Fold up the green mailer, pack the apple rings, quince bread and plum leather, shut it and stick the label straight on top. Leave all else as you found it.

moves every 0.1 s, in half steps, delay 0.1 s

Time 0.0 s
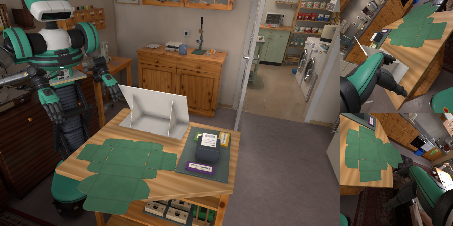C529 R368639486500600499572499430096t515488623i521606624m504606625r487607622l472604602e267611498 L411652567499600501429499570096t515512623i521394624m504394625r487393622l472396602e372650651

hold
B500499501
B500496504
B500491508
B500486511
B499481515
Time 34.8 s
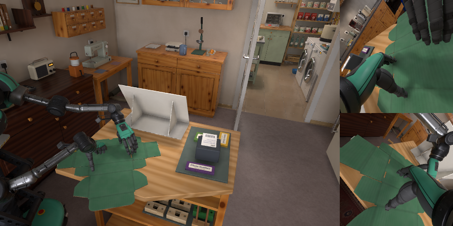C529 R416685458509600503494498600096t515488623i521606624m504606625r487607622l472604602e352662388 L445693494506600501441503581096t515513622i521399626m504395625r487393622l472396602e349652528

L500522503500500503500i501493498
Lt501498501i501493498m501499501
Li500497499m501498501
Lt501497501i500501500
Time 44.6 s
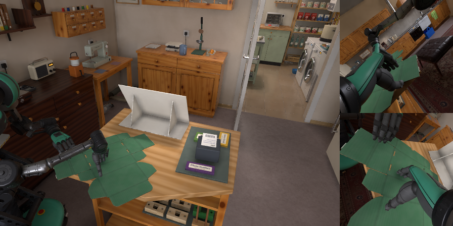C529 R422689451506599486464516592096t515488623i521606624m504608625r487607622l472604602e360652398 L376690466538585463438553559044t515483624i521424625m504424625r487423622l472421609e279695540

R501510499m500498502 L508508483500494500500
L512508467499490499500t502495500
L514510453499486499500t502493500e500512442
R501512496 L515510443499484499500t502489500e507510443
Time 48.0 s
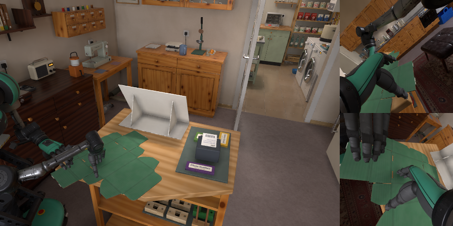C529 R419689448506599484464517592096t515488623i521606624m504606625r487607622l472604602e358654394 L379685444537591480421542545096t515514622i521396625m504394625r487393622l473399604e295696521

L490502490502504507500e526494505
L491502492502504507500e526494505
R500504500 L493506493502504507500e524494506
L496510493e520494511
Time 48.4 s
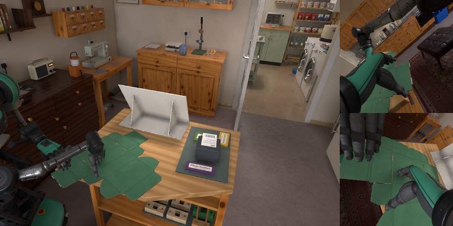C529 R419689448506599485464517592096t515488623i521606624m504606625r487607622l472604602e358654394 L377685442532593480420537548096t515512623i521396625m504394625r487393622l473399604e300695522

L498514496e516494515
L501516499e515494517
L500516500e513496515
L500514500e513494515
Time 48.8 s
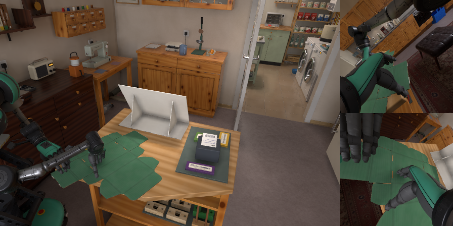C529 R419689448506599485464516592096t515488623i521606624m504606625r487607622l472604602e358654394 L376687441530593481420536548096t515512623i521396625m504394625r487393622l473399604e303694525

R500504500 L501512499e516494515
Rm500501501 L501510499e517492514
Le514494511
Rm500502500
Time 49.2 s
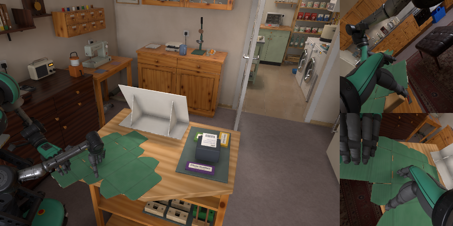C529 R419689448506599485464516592096t515488623i521606624m504606625r487607622l472604602e358654394 L376689441530593481420536548096t515512623i521396625m504394625r487393622l473399604e305693529

hold
hold
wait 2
L499502501
Rm501502500
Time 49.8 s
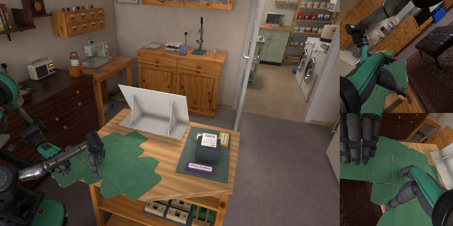C529 R419689448506599485464516592096t515488623i521606624m504606625r487607622l472604602e358654394 L376689441530593481420536548096t515512623i521396625m504394625r487393622l473399604e306693529

L499502501
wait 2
L503504497
L508504491501498501500
L514504483503498503500
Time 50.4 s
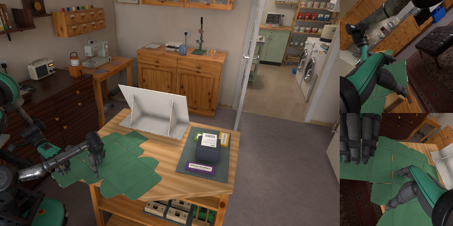C529 R419689448506599485464516592096t515488623i521606624m504606625r487607622l472604602e358654394 L376689441530593481420536548096t515512623i521396625m504394625r487393622l473399604e306693529

Rm500503500 L519506474503496503500
L525510471503496503500
L527510468501494501500
L530510465501492501500
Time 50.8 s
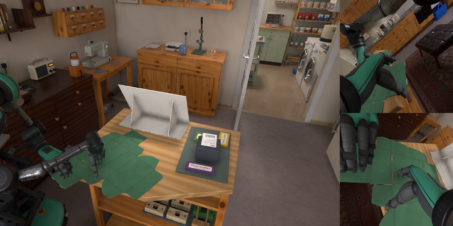C529 R419689448506599485464516592096t515488623i521606624m504608625r487607622l472604602e358654394 L380690436528595484418533547096t515514622i521396625m504394625r487393622l473399604e310691521

Rm500500499 L531512464500490500500
Rm500499500 L534512464500490500500t500497501e533482468
L538508465499490499500e546474477
L541504465499490499500t500497501e552468480
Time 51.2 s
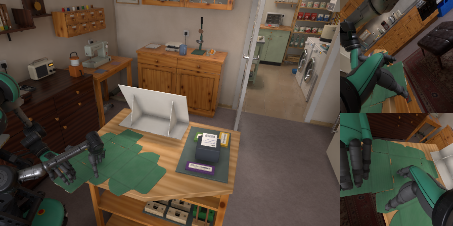C529 R419689448506599485464516592096t515488623i521606624m504607625r487607622l472604602e358654394 L387692429528595486415532541096t515514622i521396625m504394625r487393622l473399604e317688514

L541504465499490499500e550466476
L540502466500490500500t499497501e549462474
L540502466500490500500e546460474
L541502468499490499500e544458473
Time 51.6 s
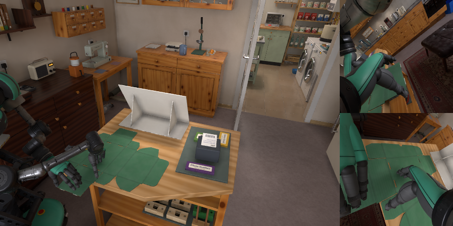C529 R419689448506599485464516592096t515488623i521606624m504607625r487607622l472604602e358654394 L395692423529595488412532536096t515512623i521396625m504394625r487393622l473399604e324683511

L544502470499490499500e542456473
Rm501500500 L545502476500490500500e540454475
L543502477500490500500t501498501e536456476
L532502483e528464482
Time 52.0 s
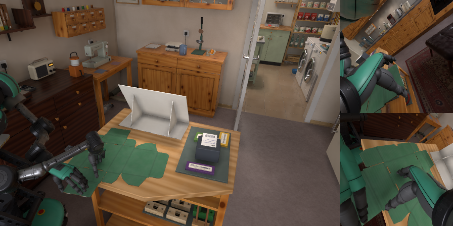C529 R419689448506599485464516592096t515488623i521606624m504606625r487607622l472604602e358654394 L405692416530595491409532528096t514512623i521396625m504394625r487393622l473399604e334672504

L521502489499496499500e518474490
L511500497
Lt501499500
Rm500500501
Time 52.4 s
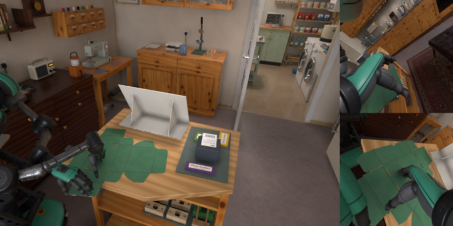C529 R419689448506599485464516592096t515488623i521606624m504606625r487607622l472604602e358654394 L409692414531595491409532526096t515511623i521396625m504394625r487393622l473399604e336668503

hold
hold
Rm499501500 L493500502500500497500
L485498505498500493500t500500499e506500520
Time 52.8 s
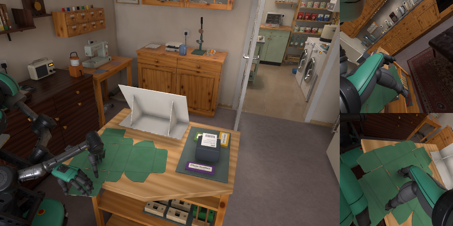C529 R419689448506599485464516592096t515488623i521606624m504606626r487607622l472604602e358654394 L408692415532594491409533526096t516511623i521396625m504394625r487393622l473398604e336669503

L468494511495500487500t499501500e510500536
L457490520495500485500e513500551
L447484538495500485500e518494566
L445480558497500489500e515492577
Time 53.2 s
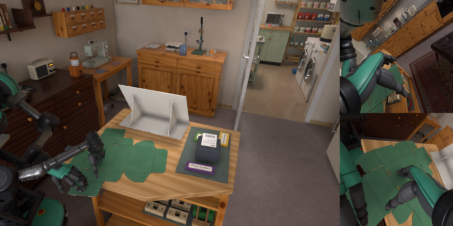C529 R419689448506599485464516592096t515488623i521606624m504606625r487607622l472604602e358654394 L402690417540591488413542524096t515512623i521396625m504394625r487393622l473398604e338669510

L450478577e504496583
Rm500501500 L458476586502500504500
R500500500 L465482593506502514500
R501496501500500500500 L475486597508502521500
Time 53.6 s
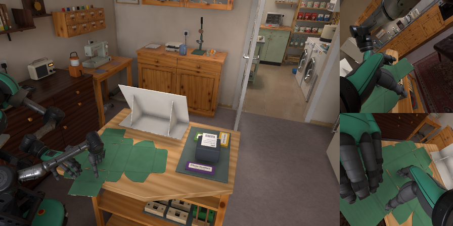C529 R419689448506599485464516592096t515488623i521606624m504606625r487607622l472604602e358654394 L392684433542590488413544524096t515512623i521396625m504394625r487393622l473398604e338669527

R506490503506500503500 L485490601509504525500e493482581
R509486505516500507500 L492494602509504528500e493474581
R513492507524500509500 L498496602511504529500
R516502507530500512500 L502498603509502528500
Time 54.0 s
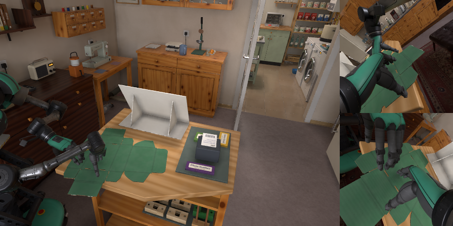C529 R420686449503600492463509593096t515488623i521606624m504607625r487607622l472604602e359654395 L389683453526596492408527528096t515512623i521395625m504394625r487393622l473398604e336667543

R516510507530500512500 L510498603508500527500
R513514507524500509500m500499500 L519500603508496524500
R507516504514500505500 L530500599506494520500
R503516503 L537500595505492515500e483470547
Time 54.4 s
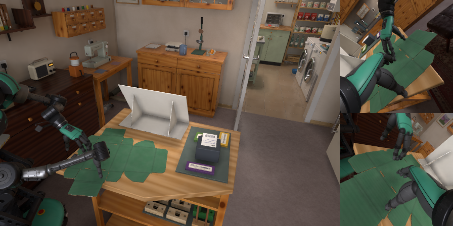C529 R422688451496599511463488592096t515488623i521606624m504606625r487607622l472604602e360653398 L390682475508600497404509528096t515512623i521395625m504394625r487393622l473398604e331663557

R500514500 L544498593503488511500e486470541
R500510500 L548496592503486508500e488472533
L550500590502486510500
L551500589502488510500
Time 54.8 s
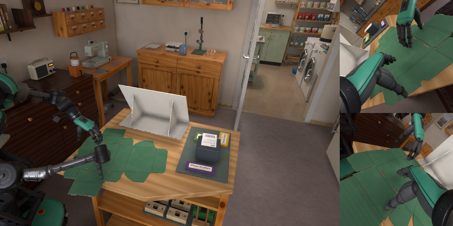C529 R423690452495599512463487592096t515488623i521606624m504606625r487607622l472604602e360654399 L400681496499600499402499519096t515512623i521395625m504394625r487393622l473398604e327657567

L557504586503488511500
L562506583505490510500
L569510578503490508500
L570512574502492510500
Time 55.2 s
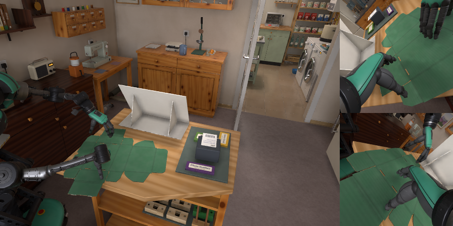C529 R423690452495599512463487592096t515488623i521606624m504606625r487607622l472604602e360654399 L413682514491600501401491512096t515512623i521395625m504394625r487393622l473398604e328654568

L572514570502492510500
L568514561502492507500
L551512545502494504500
L533508529
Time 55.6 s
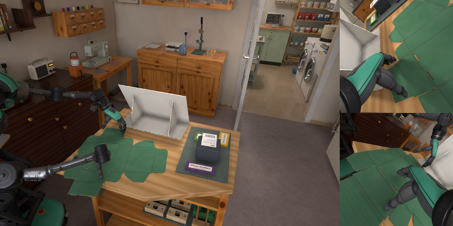C529 R423690452495599512463487592096t515488623i521606624m504606625r487607622l472604602e359654399 L424684525485599500401485507096t515512623i521395625m504394625r487393622l473398604e332651565

L515506514501500501500
L504502504
hold
hold
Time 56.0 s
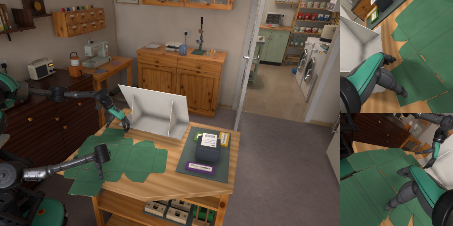C529 R423690452495599512463487592096t515488623i521606624m504606625r487607622l472604602e360654399 L427685528484599501402484507096t515512623i521395625m504394625r487393622l473398604e335650563

hold
Rt501500500
R499504501
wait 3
L500506500
R500504500t500501500 L500514503
R500508500 L499522504
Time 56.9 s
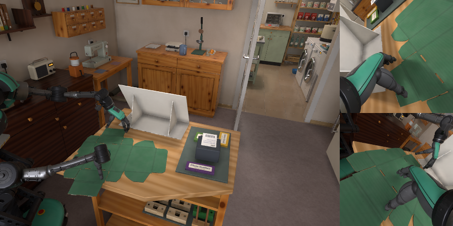C529 R423690452495599512463487592096t515487623i521606624m504606625r487607622l472604602e359654399 L427685528484599501402484507096t515512623i521395625m504394625r487393622l473398604e335650563

L497528506
R499510499t500502501 L499526504
L500520503
Rt501503501
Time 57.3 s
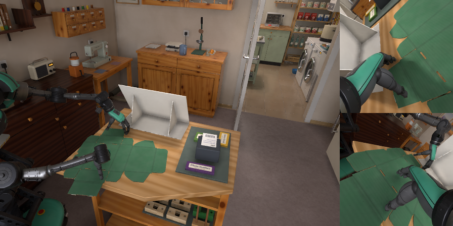C529 R422690452496599511463488592096t515487623i521606624m504606625r487607622l472604602e359654399 L427690529484599501402484507096t515512623i521395625m504394625r487393622l473398604e333652563

hold
R500510500t501503501 L500504500
R500510500
Rt501504501
hold
Rt501505501 L499504499
L494504500
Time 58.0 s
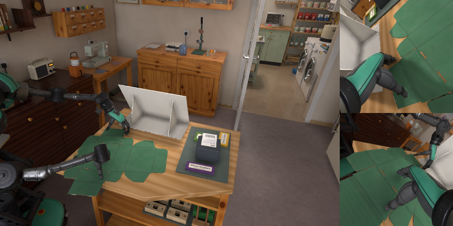C529 R422690452496599511463489592096t515487622i521606624m504606625r487607622l472604602e359654399 L427690529484599501401484507096t515512623i521395625m504393625r487393622l473398604e333652563

Rt502506502 L486504500500498500500
Rt502507502 L475504501500496500500e484496520
Rt502506501 L467504500500494500500
Rt501505501 L465504500499492501500
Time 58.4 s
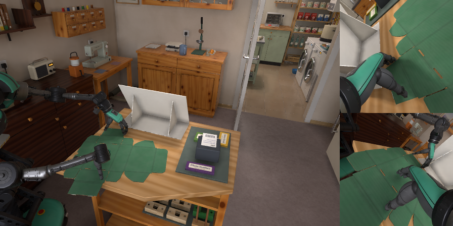C529 R423690452496599511463489592096t515488623i521606624m504606625r487607622l472604602e359654399 L423691529485599501401485505096t515512623i521395625m504393625r487393622l473398604e331653566

L465504497499490501500m500502500
L463504496500488503500
L463504496500488503500
L464504494500488503500i500498499m501502500
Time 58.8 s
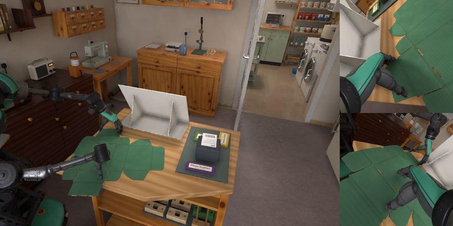C529 R423690452496599510463489592096t516488623i521606624m504606625r487607622l472604602e359654399 L416690529485599500401485498096t515512623i521395625m504393625r487393622l473398604e326654570

L463504493499488501500
L464504491499488501500
L464504491500490503500m500502501
L467504491500490503500i500496499
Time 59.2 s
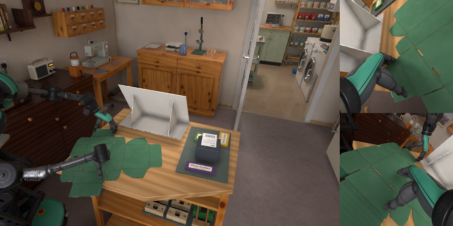C529 R422690452496599510463489592096t516489623i521606624m504606625r487607622l472604602e359654399 L408690527485599498402485489096t515512623i521397625m504393625r487393622l473398604e322655573

Rt499503500 L473506494500492503500
L481506496500494503500i500498499
Rt498503500 L489506498500496503500
Lm500503501
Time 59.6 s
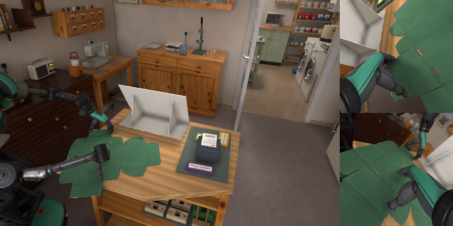C529 R422690452496599510463489592096t516489622i521606624m504606625r487607622l472604602e359654399 L403690526485599498403485484096t515512623i521394624m504393625r487393622l473398603e319655574

Lm500504501
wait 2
Rt498503501
R500510500t497503501
R500504500 L503504500m500505501
R500498503501502501500 L503500500
R495490511501506499500 L503492500
R488482524498512496500t499500500 L503484500
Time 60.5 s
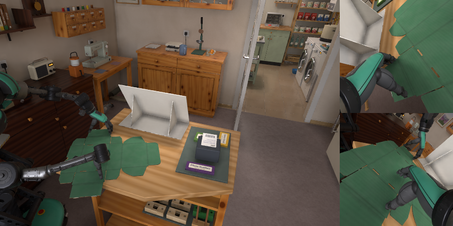C529 R422690452496599510465489593096t514491623i521606624m504606625r487607622l472604602e359654398 L403690526484599498403484483096t515512623i521394624m504396626r487393622l473398603e320655574

R479482537494522492500t501497500 L503476500m500499500
R473488549491528489500t502496500 L504472501m500497499
R471494552491530489500 L504474501
R473496552493528490500 L504480501
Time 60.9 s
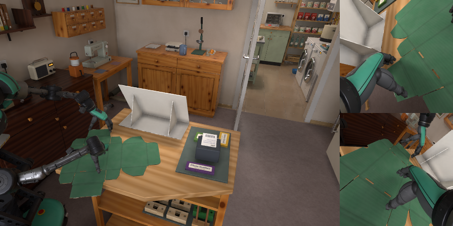C529 R418686460503600506479495598096t515488623i521606624m504606625r487607622l472604602e355660394 L404685526484599497403484483096t515512623i521394624m504395625r487393622l473398603e321653574

R480498539496522493500 L503488500m500499500
R485500525497514494500 L503492500
R493500510
hold
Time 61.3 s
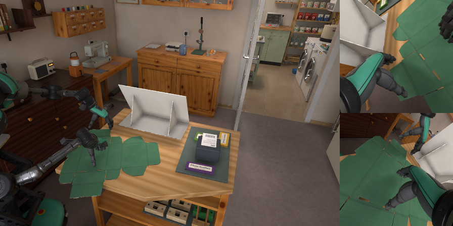C529 R415686467508600501493499600096t515488623i521606624m504606625r487607622l472604602e353662393 L404682526484599497403484483096t515512623i521394624m504394625r487393622l472398603e322653574

hold
Lm500501500
Li498500500m500515500r500509501l500499500
Li496500500m500547485r501539496l501519506
Li495500500m501555465r502563470l505550497
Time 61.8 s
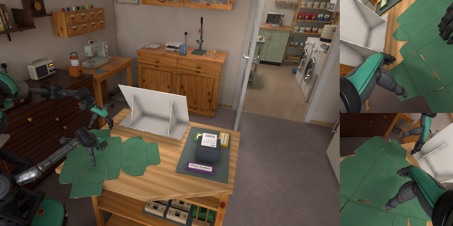C529 R415686467509600501493499600096t515488623i521606624m504606625r487607622l472604602e353663393 L404682526484599497403484483096t515512623i521394624m504398625r487395622l472397603e322653574

Li496501500m502540454r502552450l507561470
Lm502516465r501524455l504539452
Lr501504477l502512465
Ll500499486
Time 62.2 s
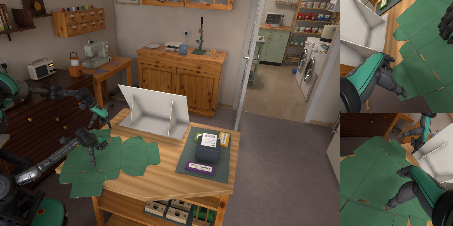C529 R415686467509600501493499600096t515488623i521606624m504606625r487607622l472604602e353663393 L404682526484599497403484483072t515512623i515395624m506455580r489460576l479462577e322653574

Lm500501499r501500498l501500498
R501512499 L497502497t500495502i500510502r500500496l500500496
R504530493501500501500 L494500495t500489501i500516501
R504540493 L490498488t500489501i500515497e503492503
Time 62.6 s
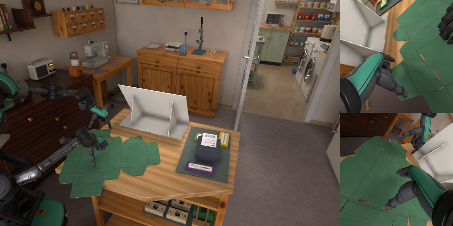C529 R415686467509600501493499600096t515488623i521606624m504606625r487607622l472604602e353663393 L404682526484599497403484483069t515511623i515397625m506456574r490460569l479461562e322653574

R503536494 L484494479t500490500i500511491
R501530499 L476492470t500491495i500511483
R499528499 L470490461500500497500t500488488i501510486
R499532499499500501500 L466496457501500496500t501488483i501503492
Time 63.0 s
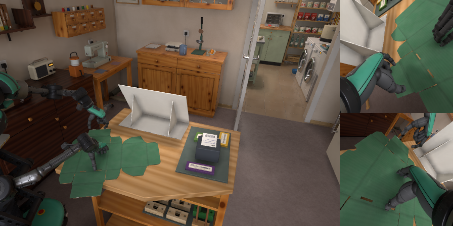C529 R416692466509600503493498600096t515487623i521606624m504606625r487607622l472604602e352665393 L401680522484599497403484483044t515496624i515418615m506457574r490460566l478461560e322652574

Rm500501501 L466502454500500494500t501491488i500499500
L466510457500500492500t500495499i501506499m500500499r500499499
Rt501503501 L466518460502498489500t499501500i500502500m500499500r500499500
L468522464502498486500t500498498i500502499m500500499
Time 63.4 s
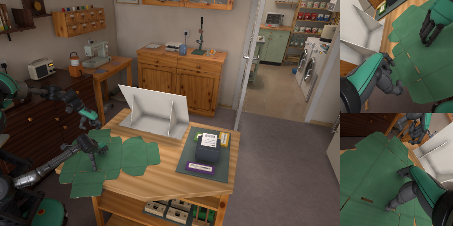C529 R415692466509599504493497600096t514486622i521606624m504605625r487607622l472604602e351665393 L393679513489599498402489483029t516484609i516423608m506457574r490460566l478461560e322654573

Rt501504501m501502501 L469524466504498484500t501491495i501505498m500500498r500500498l501499498
L469526466504498484500t501499498i500499500m500501500r500501500l501500500
Rt502505502 L469526466504498484500t500502499m500500501r500500501
Rm501502501 L469526466502498483500l500500501
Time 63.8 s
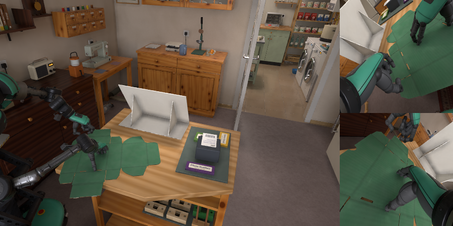C529 R415692466509599504493497600096t514485622i521606624m504606625r487607622l472604602e351665393 L386684506501600501402501481021t516479606i517428607m506457573r490460565l479461558e320658573

Rt502506502m501503502 L469526466502498483500
L469526466502498483500i500499500e501516490
Rt502506502 L469526468504498484500
L472522471502500486500
